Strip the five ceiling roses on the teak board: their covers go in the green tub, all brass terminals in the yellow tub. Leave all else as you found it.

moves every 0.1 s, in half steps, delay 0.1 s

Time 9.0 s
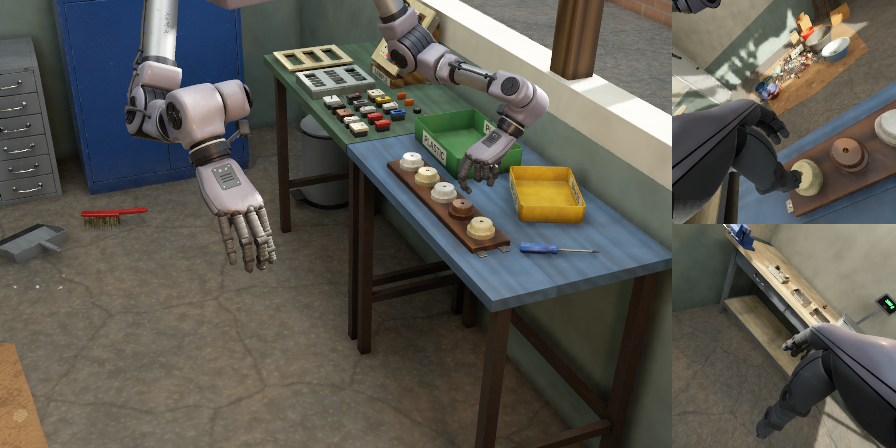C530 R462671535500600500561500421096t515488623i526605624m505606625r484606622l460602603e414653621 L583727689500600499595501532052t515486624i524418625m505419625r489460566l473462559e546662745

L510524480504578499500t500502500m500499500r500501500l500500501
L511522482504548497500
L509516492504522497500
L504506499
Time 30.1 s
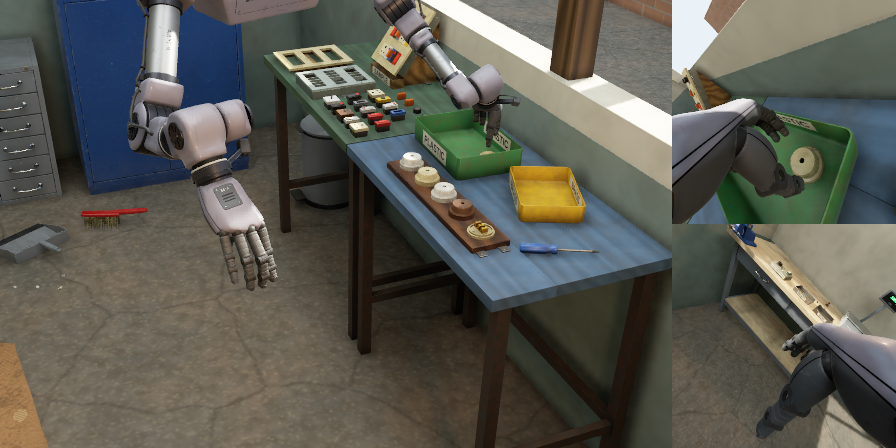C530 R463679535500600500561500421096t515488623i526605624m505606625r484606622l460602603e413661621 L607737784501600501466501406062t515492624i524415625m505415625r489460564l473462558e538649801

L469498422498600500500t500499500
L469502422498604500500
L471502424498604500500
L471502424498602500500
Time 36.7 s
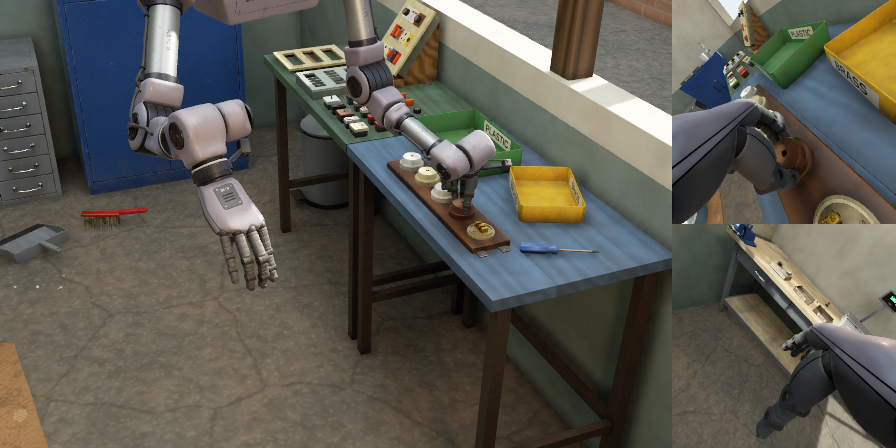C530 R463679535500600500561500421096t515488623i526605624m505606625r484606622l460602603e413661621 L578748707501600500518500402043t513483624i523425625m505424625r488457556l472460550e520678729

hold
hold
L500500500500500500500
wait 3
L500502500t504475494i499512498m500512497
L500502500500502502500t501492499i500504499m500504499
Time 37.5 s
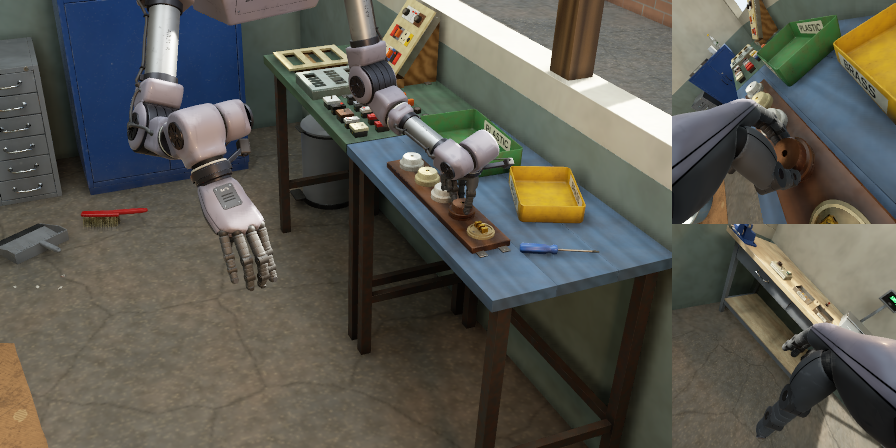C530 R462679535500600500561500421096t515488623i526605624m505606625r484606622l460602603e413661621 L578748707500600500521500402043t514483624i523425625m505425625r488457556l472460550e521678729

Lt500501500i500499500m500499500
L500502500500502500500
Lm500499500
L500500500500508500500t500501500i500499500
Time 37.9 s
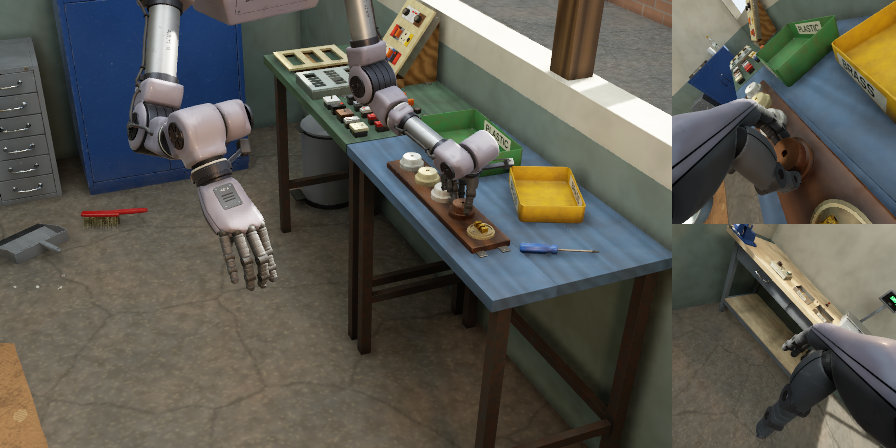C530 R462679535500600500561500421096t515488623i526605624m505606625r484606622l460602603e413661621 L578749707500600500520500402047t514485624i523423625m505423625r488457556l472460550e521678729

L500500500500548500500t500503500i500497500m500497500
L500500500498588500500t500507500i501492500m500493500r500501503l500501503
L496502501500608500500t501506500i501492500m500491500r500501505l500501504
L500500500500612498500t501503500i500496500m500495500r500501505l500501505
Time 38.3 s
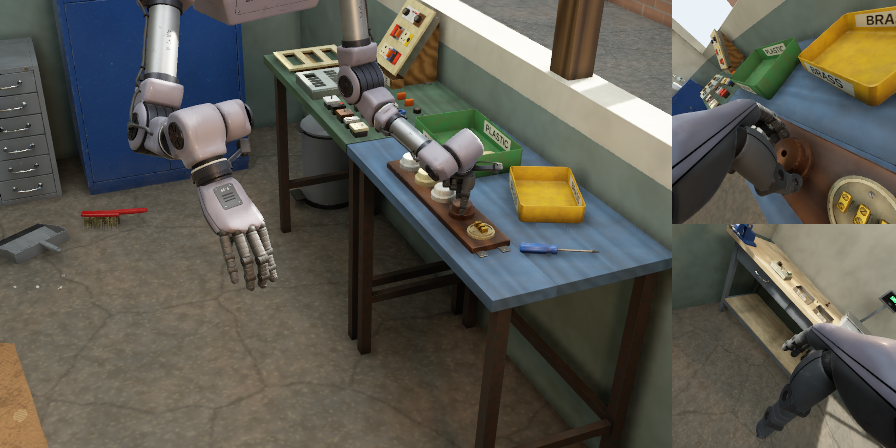C530 R462679535500600500561500421096t515488623i526605624m505606625r484606622l460602603e414661621 L578749707499600500477499403057t514490624i524417625m505418625r488458558l472460552e514679732

L500500500500612498500m500499500r500501505l500501505
L500500502500614498500t500499500i500501500m500502500r500501505l500501504
L500500502500616498500r500501504l500501503
L500498502498612498500m500501500
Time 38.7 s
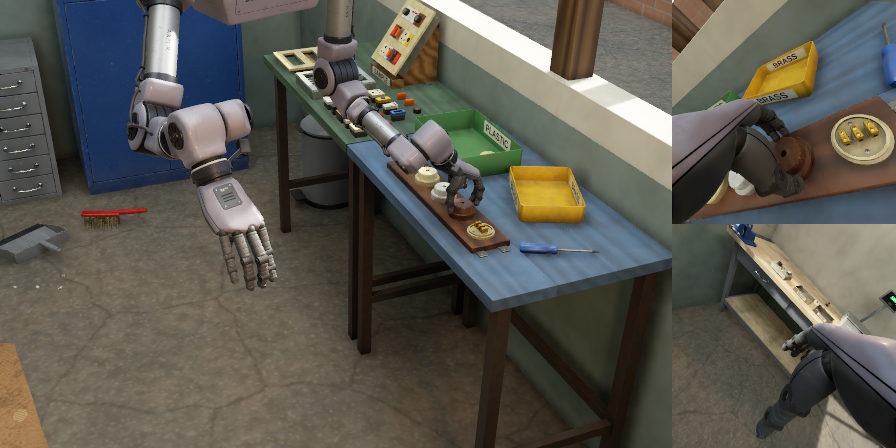C530 R462679535500600500561500421096t515488623i526605624m505606625r484606622l460602603e413661621 L578749707499600501412499452061t515491624i524415625m505415625r489460565l473462558e500680747

L500498502498610500500
L500498502498612500500
L500498502498610498500
L502498500496606499500
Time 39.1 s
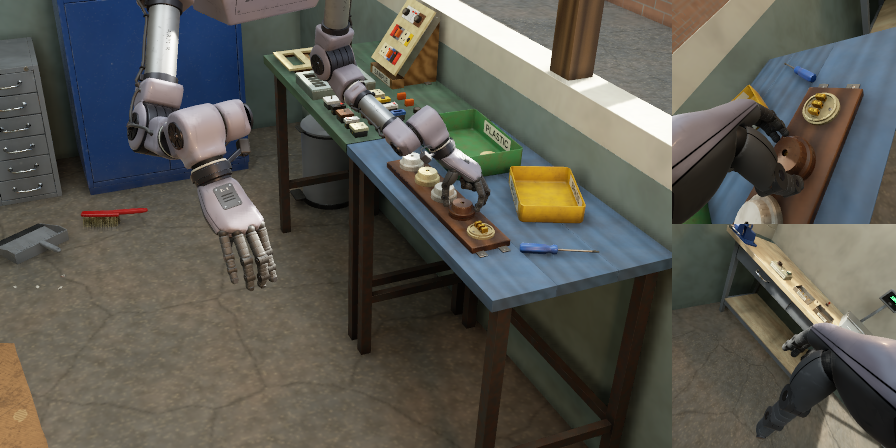C530 R462679535500600500561500421096t515488623i526605624m505606625r484606622l460602603e413661621 L577749707499600501405499532060t515491624i524416625m505416625r489460566l473462559e498677766

L502498500498604500500
L502498500498604500500
L502498500498602500500
L502498500498606500500
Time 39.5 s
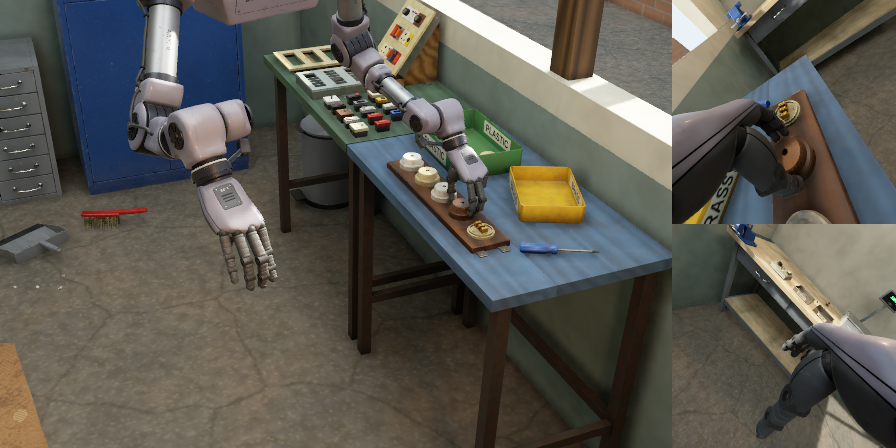C530 R462679535500600500561500421096t515488623i526605624m505606625r484606622l460602603e413661621 L578749707500600501454499589060t515491624i524416625m505416625r489460566l473462559e510672779

L502498498498608502500
L500498498499610504500
L500496498499612504500
L502496500498614502500
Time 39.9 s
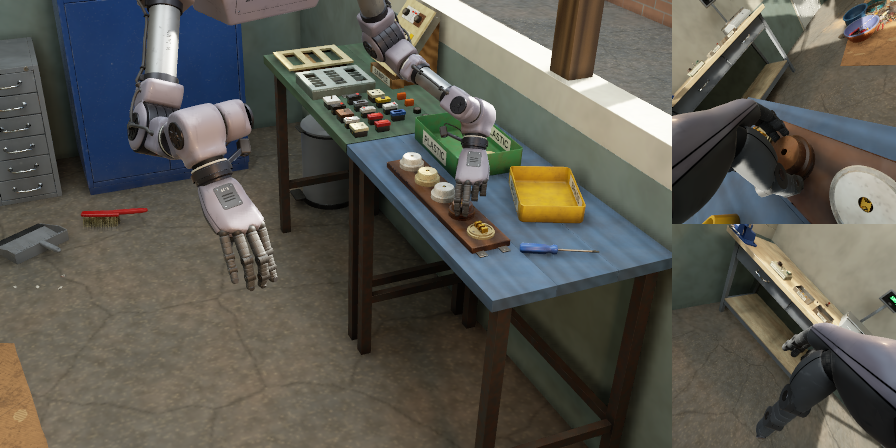C530 R462679535500600500561500421096t515488623i526605624m505606625r484606622l460602603e413661621 L578749707501600501531499595060t515491624i524416625m505416625r489460566l473462559e531668780

L502498500498614502500
L500498498500614502500
L500498498500614502500
L500498498502612502500
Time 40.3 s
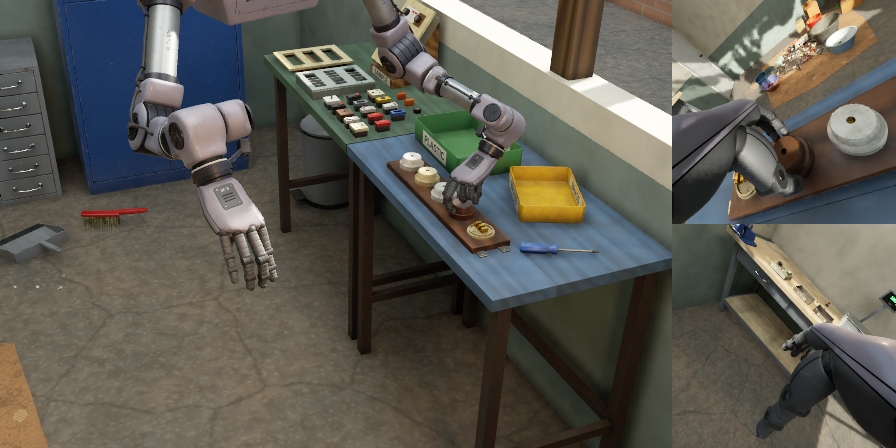C530 R463679535500600500561500421096t515488623i526605624m505606625r484606622l460602603e414661621 L578749707501600499592499540060t515491624i524416625m505416625r489460566l473462559e541671760

L498498498502588502500
L498498498502544502500
hold
hold
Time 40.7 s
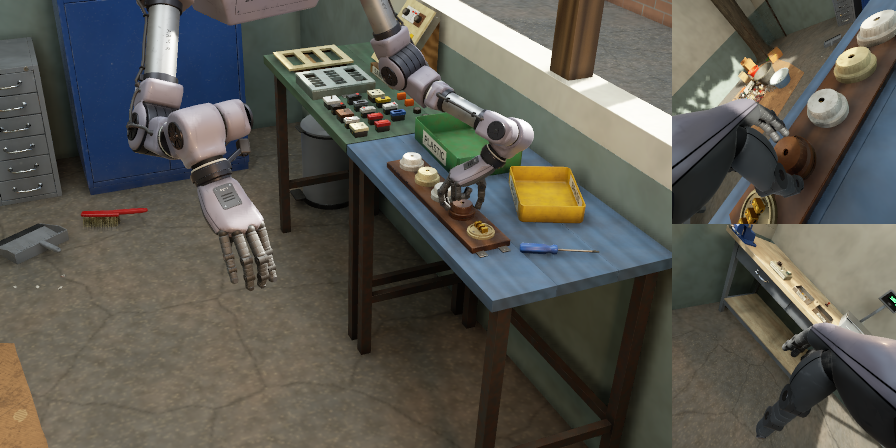C530 R462679535500600500561500421096t515488623i526605624m505606625r484606622l460602603e413661621 L578748707500600499600500491060t515491624i524416625m505416625r489460566l473462559e540673743

hold
Lt500496500i500504500m500504500
Lt500495500i500505500m500505500
Lt500495500i500505500m500505500
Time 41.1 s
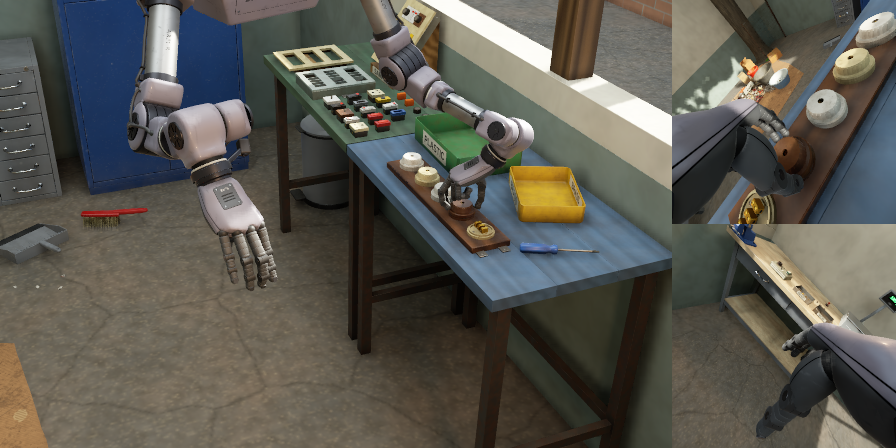C530 R462679535500600500561500421096t515488623i526605624m505606625r484606622l460602603e413661621 L578748707500600500600500491056t515489624i524418625m505418625r489460566l473462559e540673743

Lt500496500i500505500m500505500
Lt500496500i500505500m500501500
Lt500496500i500501500m500499500
Li500502500m500503500
Lt501489498i500506499m500507498r500500498l500500499
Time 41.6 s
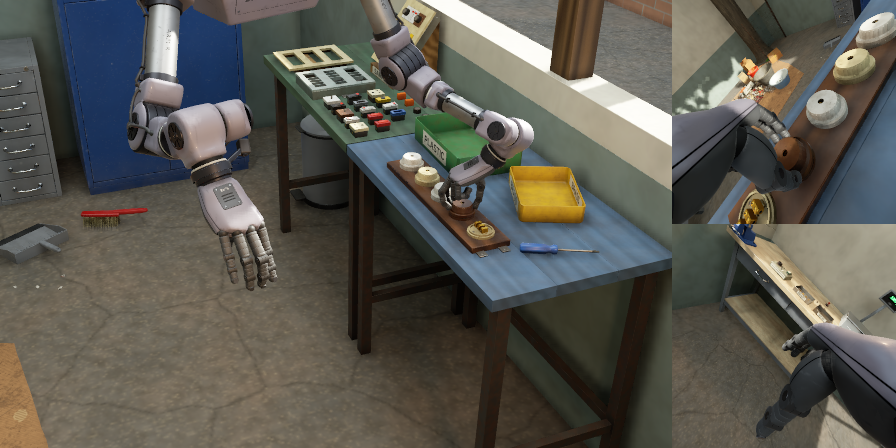C530 R462679535500600500561500421096t515488623i526605624m505606625r484606622l460602603e413661621 L578748707500600500600500491048t515484624i523422625m505420626r489460566l473462559e540673743

Lt501482496i499511498m500511497r500500497l500500497
Lt502480496i499511498m500512497r500500497
L500500500500476500500t502479496i499513498m500510498r500500497l500500498
L500500500500432500500r500500497l500500498
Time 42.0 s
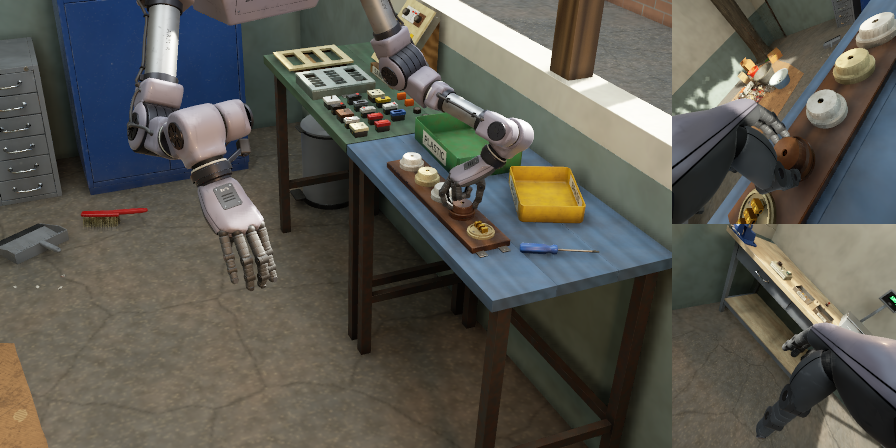C530 R462679535500600500561500421096t515488623i526605624m505606625r484606622l460602603e413661621 L578749707500600500600500493044t515482624i523423625m505423625r489460563l473462556e540673743

L500500500500398500500r500500497l500500498
L502500500500388500500r500499497l500500498
L502500500500386500500
L502500500498388500500i499513498r500499497l500499498
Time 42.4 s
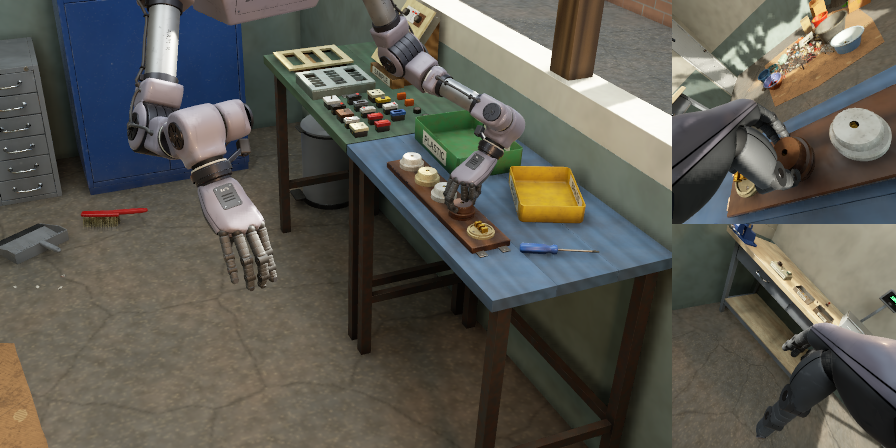C530 R462679535500600500561500421096t515488623i526605624m505606625r484606622l460602603e413661621 L578749707500600501579499561044t515482624i523423625m505424625r488459559l473462554e541671761

L500500500498386498500
L500500500500386498500
L502500500500388498500r500499499l500499499
L502502500500390498500
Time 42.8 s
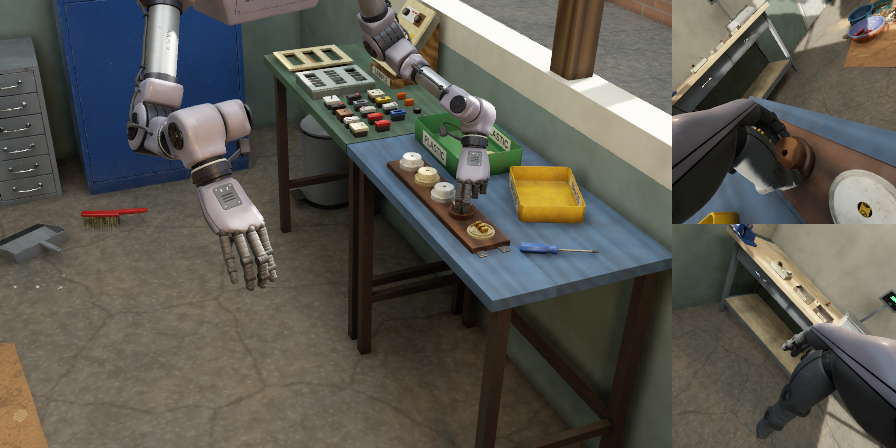C530 R462679535500600500561500421096t515488623i526605624m505606625r484606622l460602603e413661621 L577748707499600501508499600044t515482624i523423625m505424625r488458556l473461552e531668780

L502502500500392498500
L502500500500394498500
L500500500502398498500
L500502500504398497500
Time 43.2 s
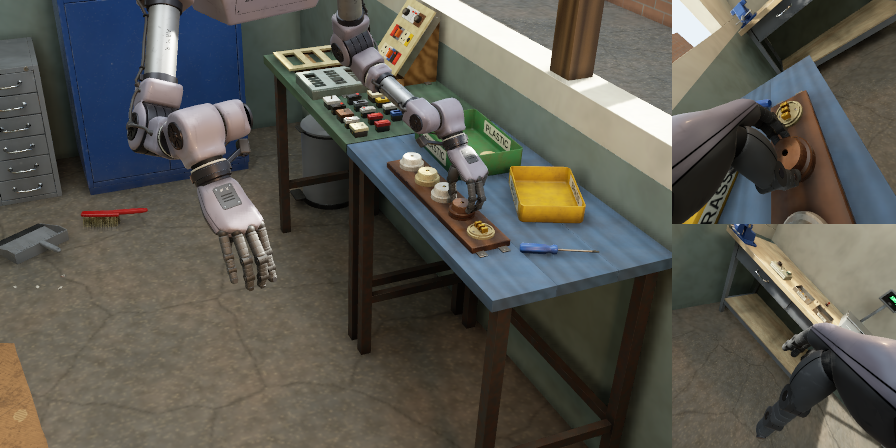C530 R462679535500600500561500421096t515488623i526605624m505606625r484606622l460602603e413661621 L577748707498600499435499576044t515483624i523423625m505424625r488458556l472460552e511672780

L502502500504396497500
L502502500504394497500
L502502500502390498500
L502502500502390500500
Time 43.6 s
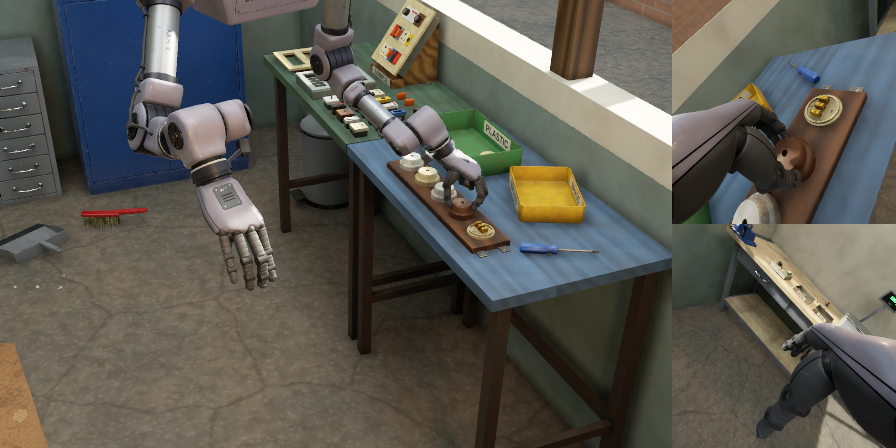C530 R462679535500600500561500421096t515488623i526605624m505606625r484606622l460602603e413661621 L577748707499600499400499508044t515483624i523424625m505425625r488458556l472460552e497677766

L502502500504388499500
L500502500504388501500
L500502500502386502500
L500502500502388502500
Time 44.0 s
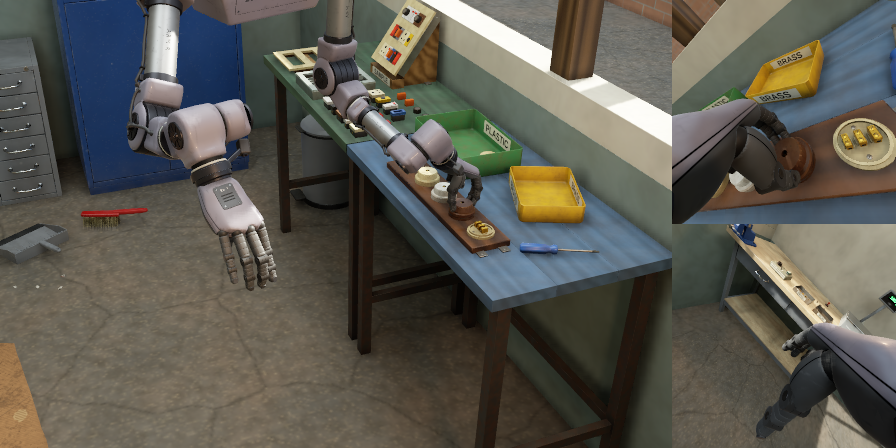C530 R462679535500600500561500421096t515488623i526605624m505606625r484606622l460602603e413661621 L578748707500600499427499431044t514483624i523424625m505425625r488458556l472460552e500680747

L500502500502388502500
L500502500502388502500
L500500500503396504500t504477495i499511498r500499500l500499499
L500494500501434504500
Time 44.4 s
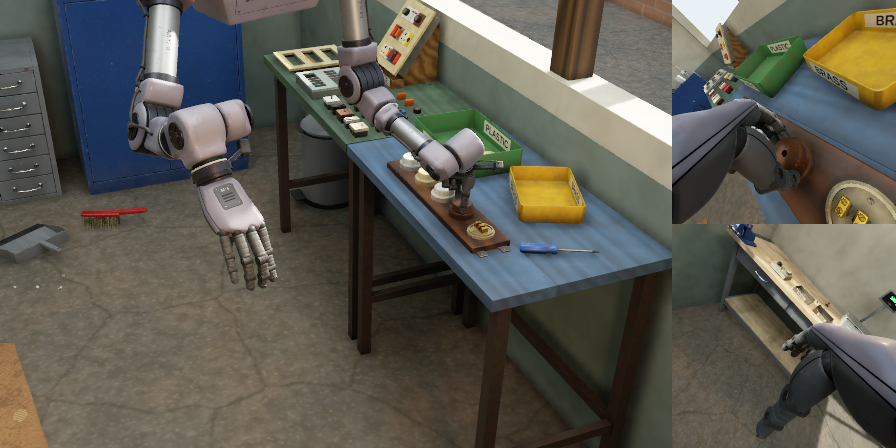C530 R462679535500600500561500421096t515488623i526605624m505606625r484606622l460602603e413661621 L578748707501600500510500401044t513483624i523424625m505424625r488457556l472460551e519678730

L500490500
L500492500
hold
L500498498
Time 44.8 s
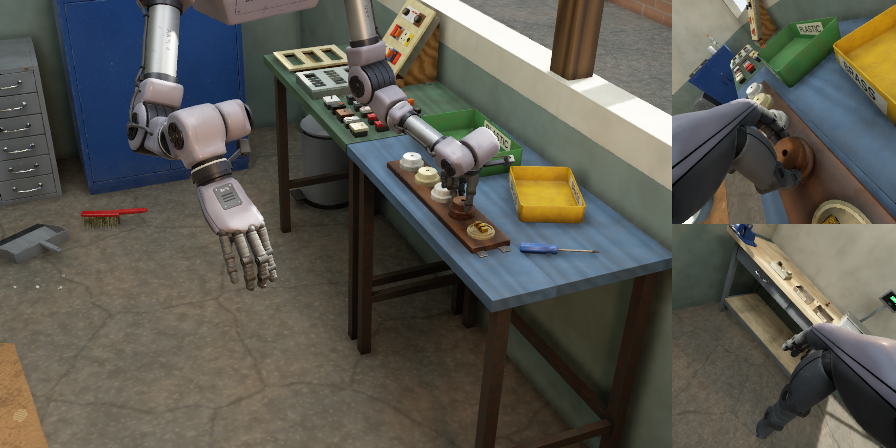C530 R462679535500600500561500421096t515488623i526605624m505606625r484606622l460602603e413661621 L578747707500600500521500402044t514483624i523424625m505424625r488457556l472460551e521678730

hold
hold
hold
L500486500502512500500
L500468500502526500500
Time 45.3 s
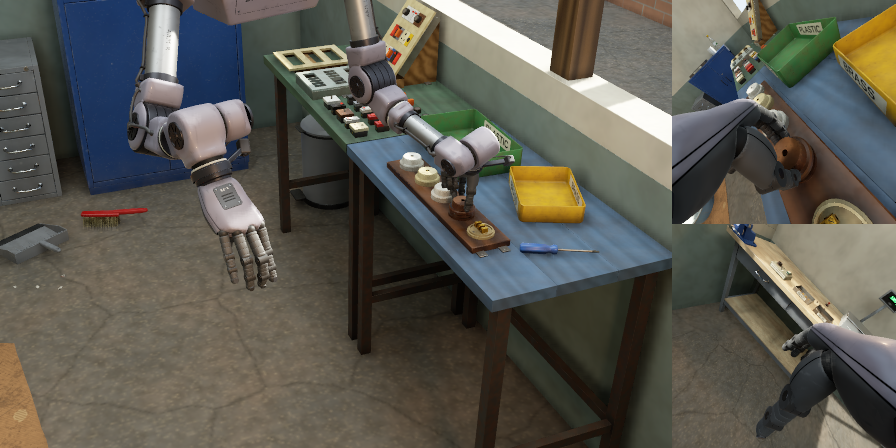C530 R462679535500600500561500421096t515488623i526605624m505606625r484606622l460602603e413661621 L578746707500600500520500402044t514483624i523424625m505424625r488457556l472460551e521678729

L498454502500538500500
L502446510500542500500
L508450541500540500500
L512460573500534500500
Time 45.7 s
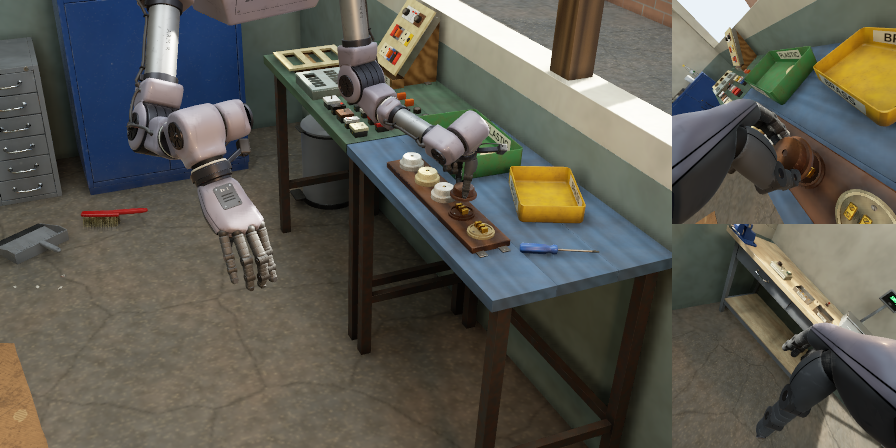C530 R462679535500600500561500421096t515488623i526605624m505606625r484606622l460602603e413661621 L578735710500600500488500401044t515483624i523424625m505424625r488457556l472460551e513680737

L516480603500520500500
L518494615500508500500
L519498621
L519498621
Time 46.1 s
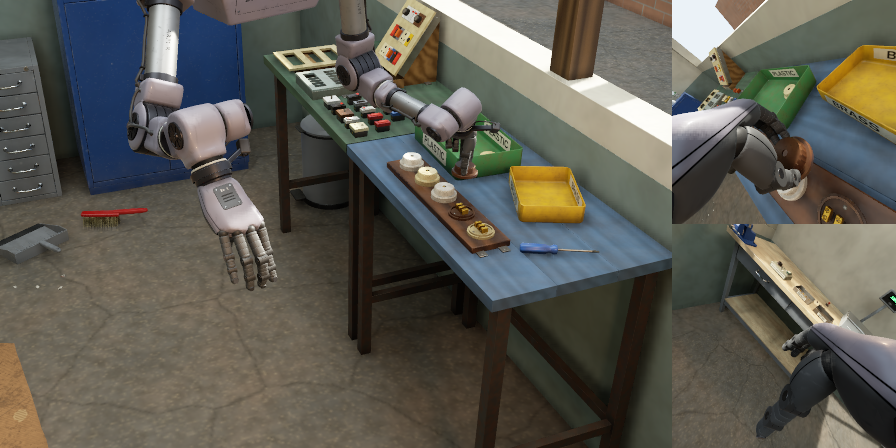C530 R462679535500600500561500421096t515488623i526605624m505606625r484606622l460602603e413661621 L582732734500600500479500402044t515483624i523424625m505424625r488457556l472460551e515677762

L519500619
L519500619
L519500621t504478495i499512498m500508498
L518498617
